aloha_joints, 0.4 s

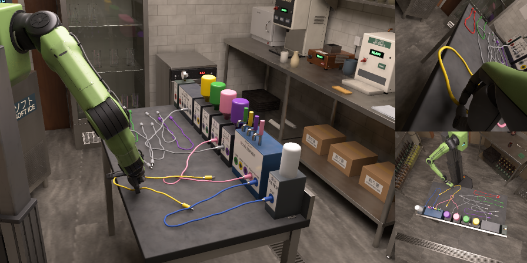R joints -52 43 94 -1 21, 179 -395 15, 10 -19 -98, 95 32 4, 0, tips 18 38 107, 19 54 108, 7 44 64, -10 42 57. Torso joints 917. Base. Camera -1016 -732 845, 90 9 -42, 12 -99 4
[-0.903, 0.747, 1.648, -0.017, 0.364, 0.00, 0.018, 0.038, 0.107, 0.019, 0.054, 0.108, 0.007, 0.044, 0.064, -0.010, 0.042, 0.057, 0.917, 0.000, 0.000, 0.000]

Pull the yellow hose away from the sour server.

[-0.903, 0.748, 1.646, -0.014, 0.364, 0.03, 0.017, 0.030, 0.109, 0.017, 0.062, 0.108, 0.007, 0.043, 0.068, -0.010, 0.041, 0.061, 0.917, 0.000, 0.000, 0.000]
